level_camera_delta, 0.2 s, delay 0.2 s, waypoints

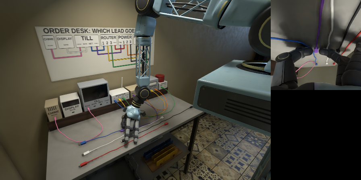R -86 557 636, -44 87 -22, 36 -6 -93, 17, tips 0 -21 157, 30 125 157, 0 19 160, -30 125 156. Base. Camera 1366, -1 40 92, 100 2 0

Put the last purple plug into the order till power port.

R500502499500500500496t500504501i500500500m500497500r500501499 B500500500
